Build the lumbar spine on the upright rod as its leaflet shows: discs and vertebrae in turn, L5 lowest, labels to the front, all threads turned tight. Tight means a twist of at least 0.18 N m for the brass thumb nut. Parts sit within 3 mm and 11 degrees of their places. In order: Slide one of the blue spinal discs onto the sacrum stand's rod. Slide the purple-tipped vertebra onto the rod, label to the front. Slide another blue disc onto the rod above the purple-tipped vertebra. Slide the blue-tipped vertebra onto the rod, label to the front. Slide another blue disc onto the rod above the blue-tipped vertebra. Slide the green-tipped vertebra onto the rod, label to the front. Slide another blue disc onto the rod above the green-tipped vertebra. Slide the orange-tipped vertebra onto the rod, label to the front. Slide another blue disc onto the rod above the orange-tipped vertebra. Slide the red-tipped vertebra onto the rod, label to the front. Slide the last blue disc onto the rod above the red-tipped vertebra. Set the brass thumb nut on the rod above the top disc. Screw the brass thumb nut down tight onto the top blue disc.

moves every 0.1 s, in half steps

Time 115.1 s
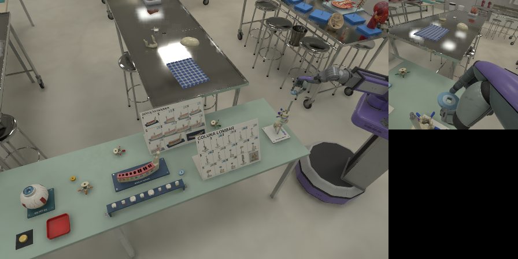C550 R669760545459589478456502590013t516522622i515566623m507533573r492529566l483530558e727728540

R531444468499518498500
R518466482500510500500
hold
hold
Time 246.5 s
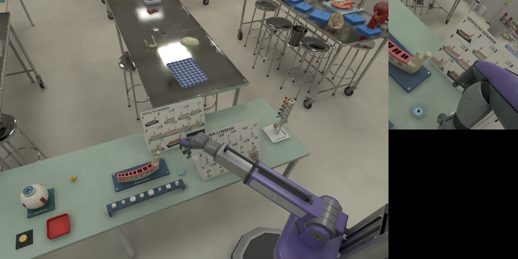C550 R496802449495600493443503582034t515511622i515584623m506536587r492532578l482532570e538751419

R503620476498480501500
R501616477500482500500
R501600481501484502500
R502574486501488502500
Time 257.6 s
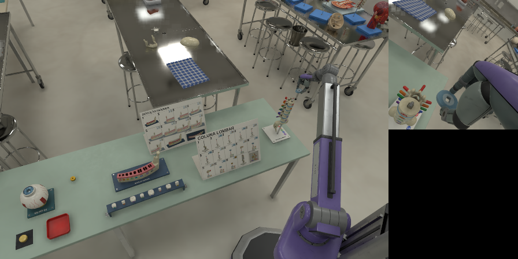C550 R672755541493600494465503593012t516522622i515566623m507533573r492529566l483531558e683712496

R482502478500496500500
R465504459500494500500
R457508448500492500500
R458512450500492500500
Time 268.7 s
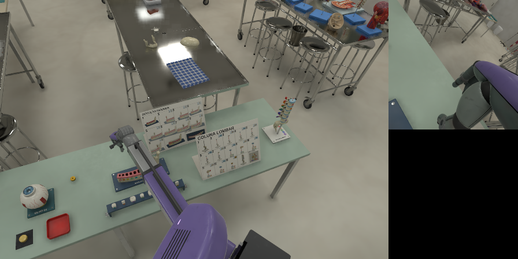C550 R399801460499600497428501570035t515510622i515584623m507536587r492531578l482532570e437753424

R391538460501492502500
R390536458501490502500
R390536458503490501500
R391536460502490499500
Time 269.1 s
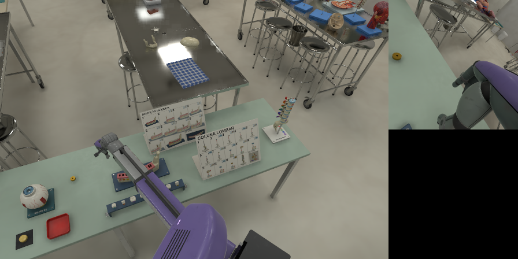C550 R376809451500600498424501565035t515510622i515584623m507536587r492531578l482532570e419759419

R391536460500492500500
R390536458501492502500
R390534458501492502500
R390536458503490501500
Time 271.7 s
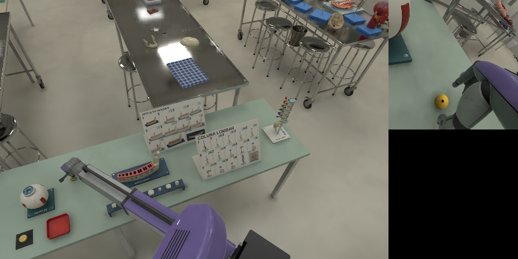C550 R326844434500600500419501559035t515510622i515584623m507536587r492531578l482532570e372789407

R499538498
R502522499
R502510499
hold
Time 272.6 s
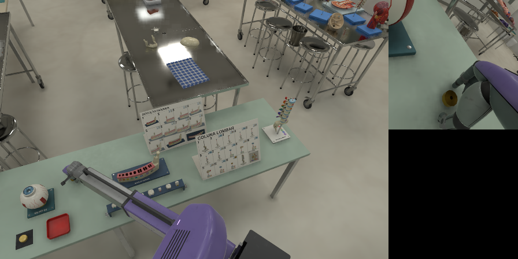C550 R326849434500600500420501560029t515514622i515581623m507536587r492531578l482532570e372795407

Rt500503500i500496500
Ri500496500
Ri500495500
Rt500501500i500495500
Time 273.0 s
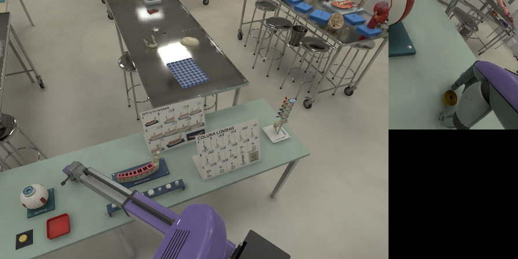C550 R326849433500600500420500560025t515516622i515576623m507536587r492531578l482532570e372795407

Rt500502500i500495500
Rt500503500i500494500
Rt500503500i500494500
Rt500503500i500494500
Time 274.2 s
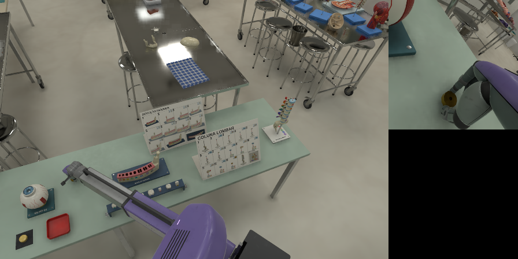C550 R326849433500600500420500560010t515525622i515565622m507535584r492530576l483532567e372795407

Rm500498496r500499496l502499496
Rm500498496r500499496l501499496
Rt501511497m500498496r500499496l501499496
Rm500499496r500499496l501499496
Rm500499496r500499496l501500497
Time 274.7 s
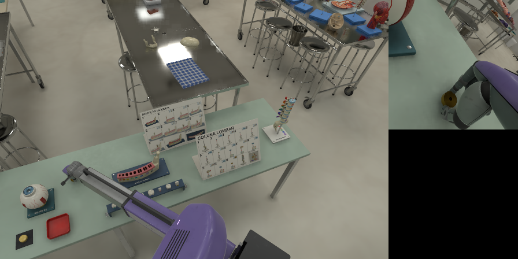C550 R326849433500600500420500560008t515525622i515564622m507533578r492529571l484530561e372795407

Rm500499496r500499496l500500497
R501494502m500499496r500499496
R501486502m500499496r500499496l500500498
R505470502
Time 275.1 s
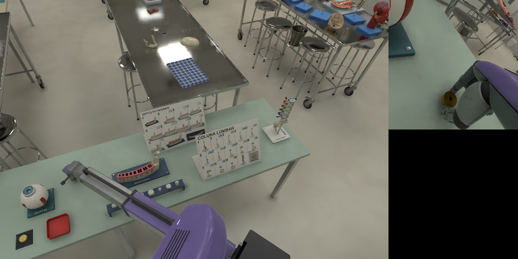C550 R326848434500600500420500560008t515525622i515564622m507532574r492528567l483530558e372794407

R513448504m500500497r500500497l500501499
R531434511
R555430523
R579432535m500501498r500501498
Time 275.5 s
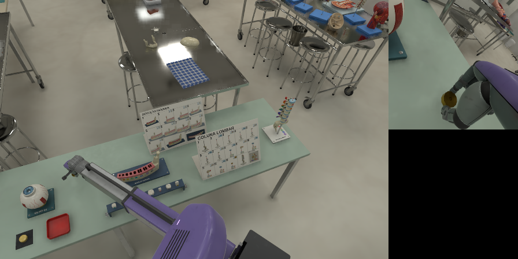C550 R331838436500600500420500560008t515525622i515564622m507532572r492528565l483531557e377785408

R596436542
R604440547
R606444548500502500500
R608444547
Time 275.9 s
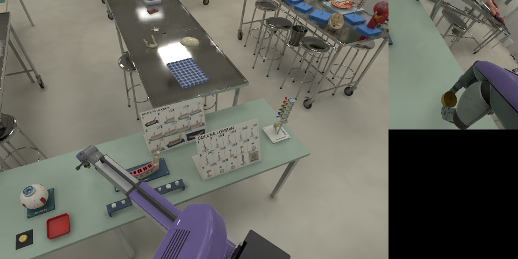C550 R352826445500600500420500560008t515525622i515564622m507533570r492529564l483531557e394775415

R607444546
R608444547
R606442548
R607442546
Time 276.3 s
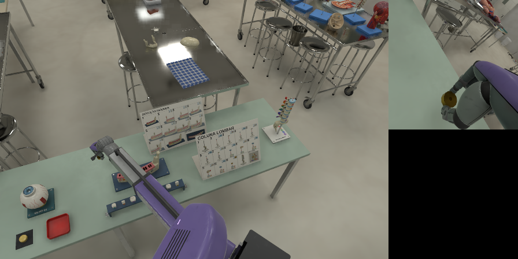C550 R373815454500600500420500560008t515525622i515564622m507533570r492529564l483531557e412766421

R608442547
R608444547
R608442547
R607444546
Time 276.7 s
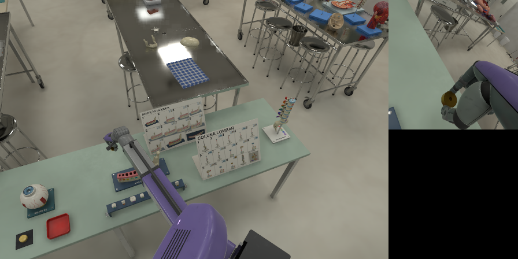C550 R393805463500600500420500560008t515525622i515564622m507533570r492529564l483531557e430757428

R608442547
R605444547
R605444547
R607444546
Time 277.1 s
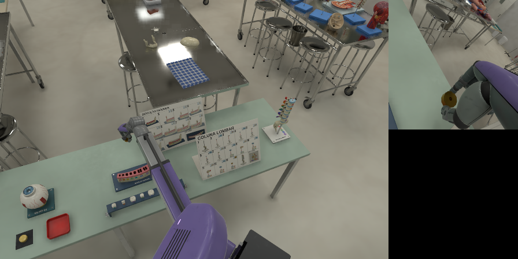C550 R413794471500600500420500560008t515525622i515564622m507533570r492529564l483531557e447749435

R607444546
R608442547
R605442547
R605444547
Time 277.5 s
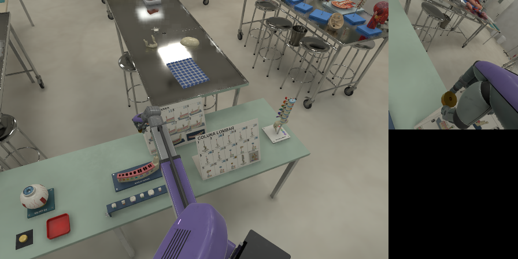C550 R433784480500600500420500560008t515525622i515564622m507533570r492529564l483531557e465740442

R605444547
R605444547500502500500
R607442546
R607444546
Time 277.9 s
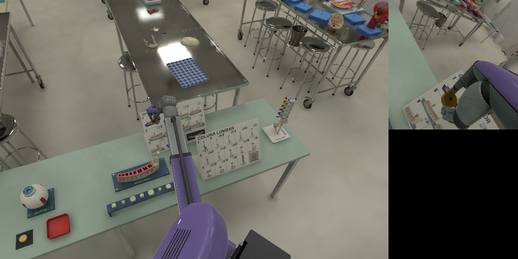C550 R453773489499600500421499561008t515525622i515564622m507533570r492529564l483531557e481731450

R607444546
R605444547
R605442547
R605444547
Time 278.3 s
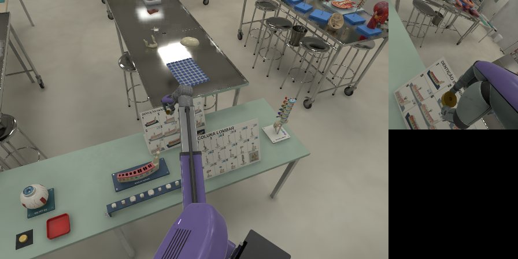C550 R474763498499600500421500561008t515525622i515564622m507533570r492529564l483531557e498722459

R602446544
R584454535
R561468527
R536480513
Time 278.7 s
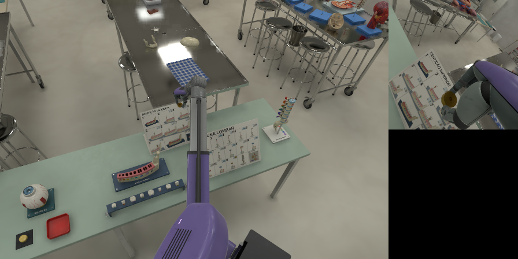C550 R489755504499600500421500561008t515525622i515564622m507533570r492529564l483531557e512714466

R516490505
hold
hold
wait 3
R496498497
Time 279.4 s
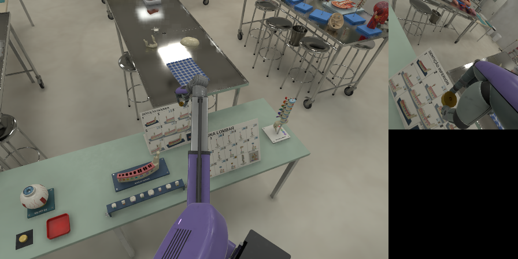C550 R490755505500600500421500561008t515525622i515564622m507533570r492529564l483531557e514713467

hold
R498498496
hold
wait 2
B499499500
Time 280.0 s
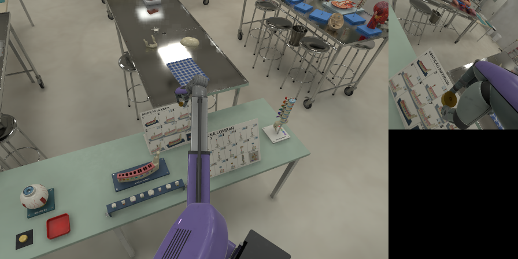C550 R490755505500600500421500561008t515525622i515564622m507533570r492529564l483531557e514713467

B497496500
B493492500
B489488500
B485484500
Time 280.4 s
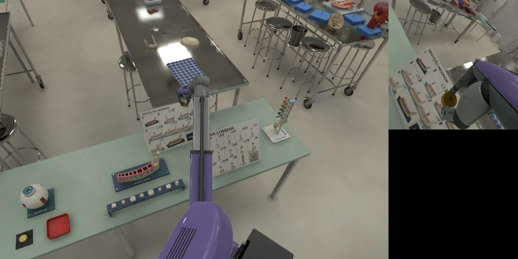C550 R493755505500600500421500561008t515525622i515564622m507533570r492529564l483531557e518713468

B482479501
B478475501
R502498499 B474471501
B471467500
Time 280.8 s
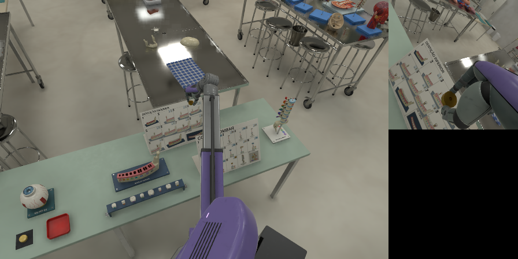C550 R506755508500600500421500561008t515525622i515564622m507533570r492529564l483531557e530713471

B468464500
B465461501
B463458501
B461455501
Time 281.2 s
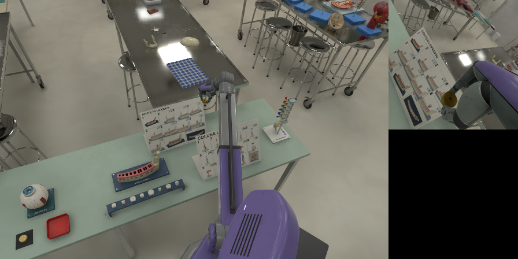C550 R523755512500600500421500561008t515525622i515564622m507533570r492529564l483531557e551713476

B459453501
B456450501
B454449501
B454448501
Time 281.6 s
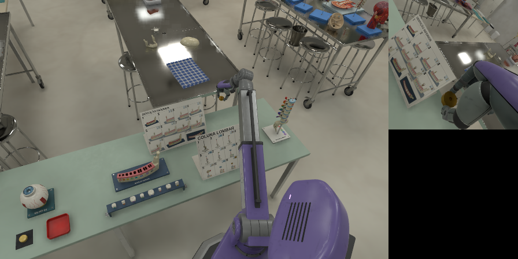C550 R549755519500600500420500561008t515525622i515564622m507533570r492529564l483531557e577713482

B454448501
B452446501
B452446501
B452446501
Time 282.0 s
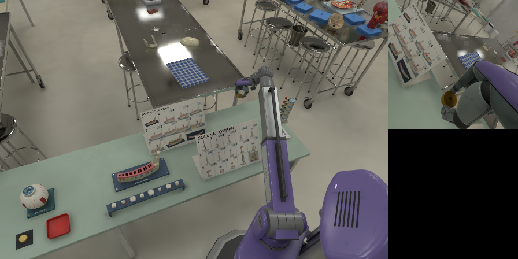C550 R580755526500600500420500560008t515525622i515564622m507533570r492529564l483531557e605713489

B453447501
B454448501
B454448501
B456451501
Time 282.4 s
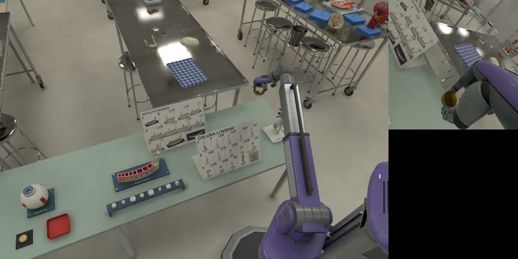C550 R608755533500600500420500560008t515525622i515564622m507533570r492529564l483531557e633713496

B458453501
B461456501
B463457501
B465460501
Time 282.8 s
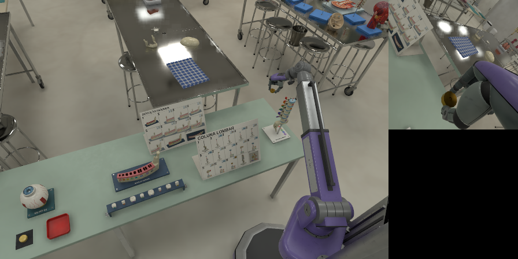C550 R632755539500600500420500560008t515525622i515564622m507533570r492529564l483531557e656713502

B468464501
B471468500
B474471500
B477474501
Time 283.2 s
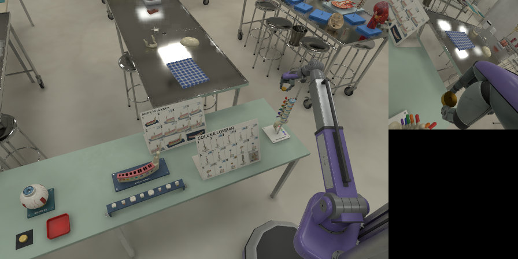C550 R650755544500600500420500560008t515525622i515564622m507533570r492529564l483531557e674713506

B481479501
B485483500
B489487500
B493491500
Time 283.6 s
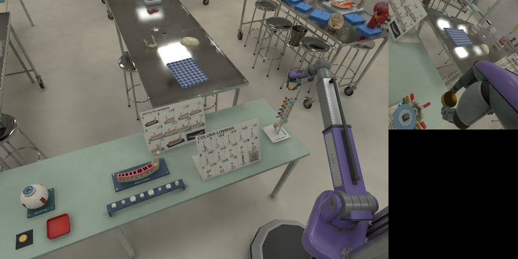C550 R659755546500600500420500560008t515525622i515564622m507533570r492529564l483531557e684713509

hold
hold
hold
hold
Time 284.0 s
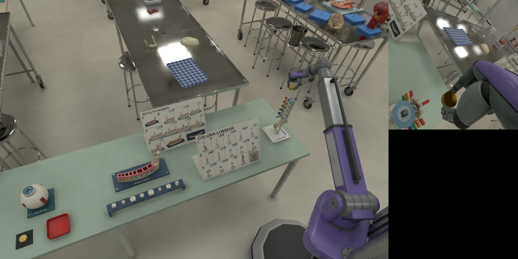C550 R660755547500600500420500560008t515525622i515564622m507533570r492529564l483531557e685713509

hold
R502500486
R502500470
R506504443
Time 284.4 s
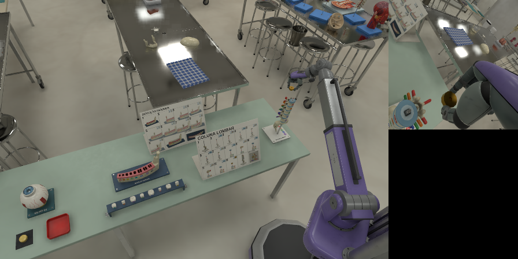C550 R660755545500600500420500560008t515525622i515564622m507533570r492529564l483531557e685713507

R509508426
R509514426
R505516441
R503514467
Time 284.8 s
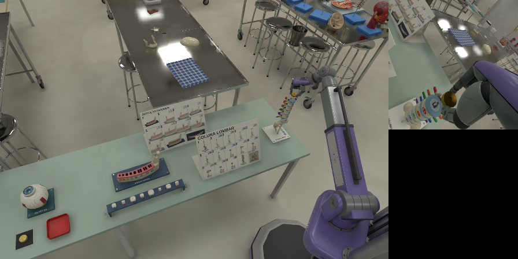C550 R661757532500600500420499560008t515525622i515564622m507533570r492529564l483531557e686716495

R501512484
hold
R499502498
hold
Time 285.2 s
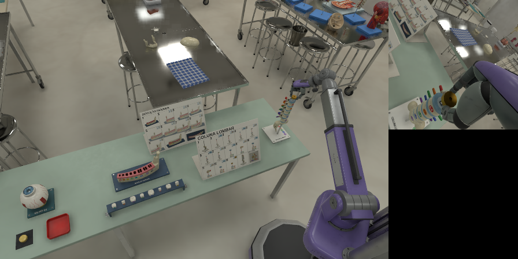C550 R662759530500600500420500560008t515525622i515564622m507533570r492529564l483531557e686718493

hold
hold
hold
R502498499
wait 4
R498500496
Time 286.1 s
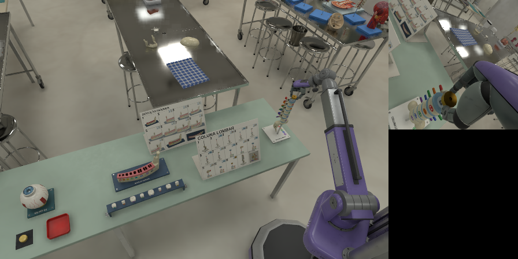C550 R662759530500600500420500560008t515525622i515564622m507533570r492529564l483531557e686718493

R496502497502500499500
R496504497
R499506498
R499506498
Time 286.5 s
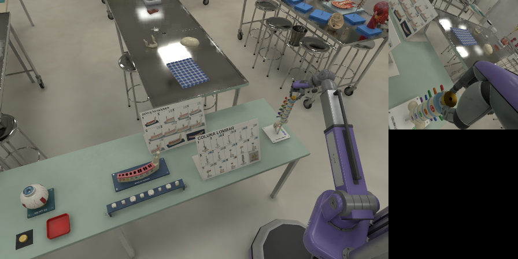C550 R661761530500600500420500560008t515525622i515564622m507533570r492529564l483531557e686719492

R499504498
R499504498
R501504497
R502504499
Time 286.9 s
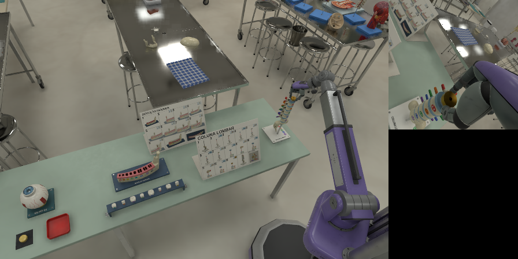C550 R661762530500600500420500560008t515525622i515564622m507533570r492529564l483531557e686720492

R500504500
R500506500
R499506498
R499506498
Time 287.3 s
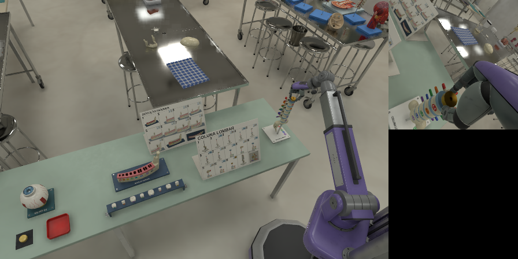C550 R661763530500600501420500560008t515525622i516564622m507533570r492529564l483531557e686721492

R500498500
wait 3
R499498498
hold
R501498497500514500500t503522493i503478494m500500502r499501499l501500502
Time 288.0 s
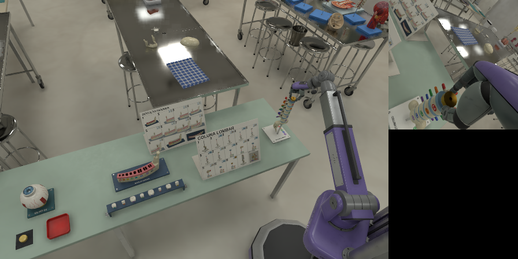C550 R661763530500600501420500560008t515525622i516564622m507533570r492529564l483531557e686721492

R501498497500542500500t505536484i507464485r499501500
R500500496500572500500t506543477i509457478m500500501r499501499
R501500493500594500500t506542479i508459479m500500499r500500498l501500500
R501500493500604500500t506534486i507466486m500500498l500500499
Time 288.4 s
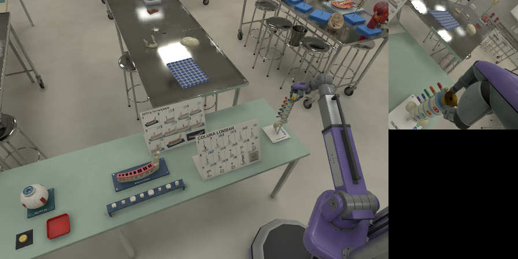C550 R662763530500600500449500586006t513527621i516564622m507533571r492529565l483531558e680721484

R499500494500608500500t506525491i504474491
R500500496501610497500t507517495i503481495r500500498
R498500496501610497500t507512497i501485496
R495500496501612497500t508508498i496488497
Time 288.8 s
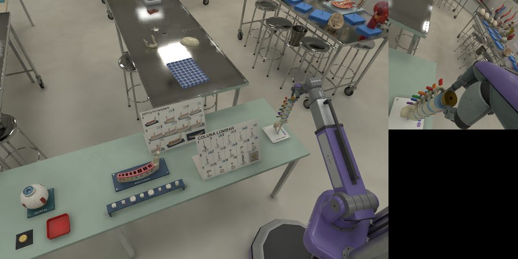C550 R662763530500600500516500599007t513527621i518565623m507533570r492529564l483531556e665721478

R496500497500612500500t506506499i498491498l501500501
R496500497500612500500t505507499i501489498m500500502r499501500l501500503
R496500497499612498500t503512497i502482496
R496500497499610498500t503516495i503478494m500500501l501500502
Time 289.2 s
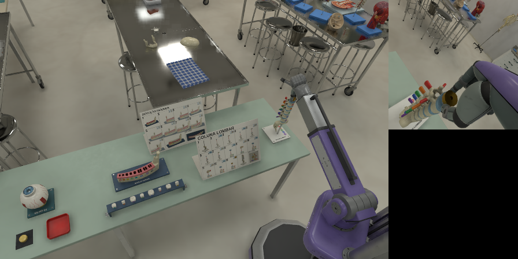C550 R662763529499600501572500569007t516527622i515566623m507533571r492529564l483531557e650721486

R495500498499610498500i503481495r500500498l501500500
R496500500499588498500t501508498i501490498r500500499
R496500500497548499500t500499500i500501500l500500499
R497500499497498499500l500500501
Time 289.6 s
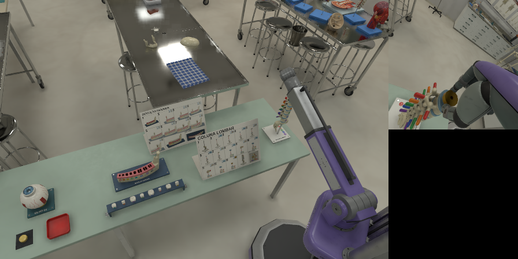C550 R662763529500600501599500512007t515527622i515567623m507533571r492529565l483531557e642720499

R497500499497456499500t501498500l500500501
R499500498500422500500t501498500i500499500
R499498498500398500500t500498500i500499500
R501498497500384500500t500495500i500503500m500500501r500500501
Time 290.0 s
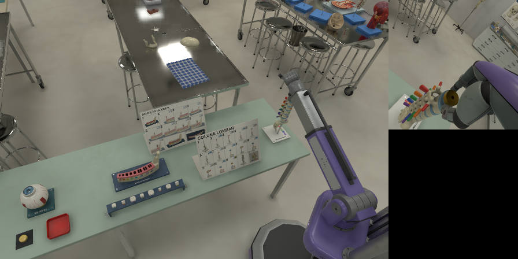C550 R661763529500600500586500551011t516525622i515570623m507533571r492529565l482531557e647721489

R501498497500380500500t499494500i500506500m500501503r499501504l500500506
R501498497501380502500t499496500i500507500m500500508r499501506l500500508
R501498497501380502500i500503500m500500508r499501506l500500505
R502498499503378501500m499501505r500501505l501500506
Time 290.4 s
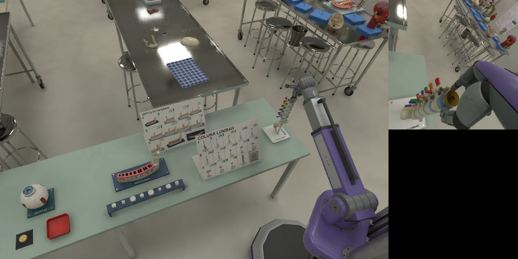C550 R661763529501600499524501597019t515520622i515576623m507533578r491530571l482531563e662721479

R504498498502380504500i500499500m499501506l501500505
R504498498502382504500t500504500i501490499m499503507r500501506l500502507
R503498501499380503500t500505500
R501498502501404502500
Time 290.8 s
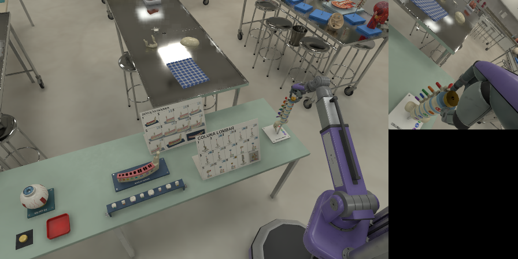C550 R661763529501600500449501586014t515523622i516568623m506535585r491531578l482532570e679721483

Rt500504500i500501500
R501498497499500503500t500503500i499504500
R501498497499544503500t500507498i500496499r500500499
R499498498501578502500t502524491i503476493m500499497r500499496l501499497
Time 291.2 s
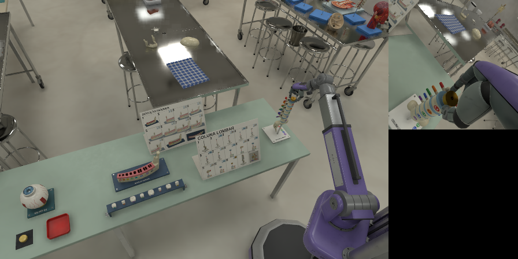C550 R662763529500600500440500580011t515526622i515569622m506536586r491532579l482532571e682721486

R499500498500602500500t505538481i507461484m500498496
R499498498500614500500t507541477i508458480m500498496r500499496l502499496
R499498498502620499500i508458480m500498496r500499496l502500496
R499498498502622499500m501498496r500499496l502500496
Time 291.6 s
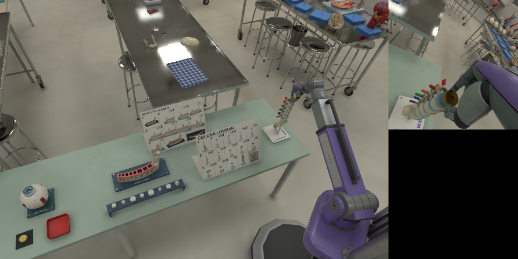C550 R662763529499600499505501600006t513529621i516566622m506534582r492531575l483531566e668721478

R497498499501620497500t508539478i508457479m501499496r500499496l501499496
R498498501499620498500t508537479m500499496r500499496l501499496
R498498501499620498500t507536481i507459481m500499496r500499496l500499496
R500498500499622498500t507534482i507461483m500499496r500499496
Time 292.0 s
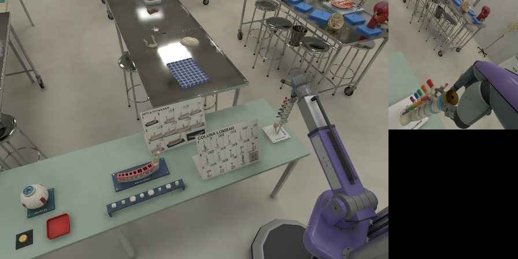C550 R662763529499600500574501567005t514530621i516567622m507533577r492529570l484530561e651721485

R500498500499622498500t507533483i507462484m500499496r500499496l500500498
R500498500499598498500t503518494i503480495m500500499r500500499
Rt499500500i501500500m500501502r500501502l500500501
R499498498497500499500i501501500
